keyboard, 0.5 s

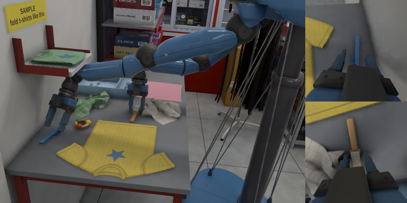R -38 606 1165, -3 98 -20, -99 0 13, 45. L -356 583 933, -26 79 -56, -91 0 42, 61. Base. Camera 1443, 3 43 90, 100 -7 0

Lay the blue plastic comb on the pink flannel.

L> d1 f5 w1 k1 e2 j1
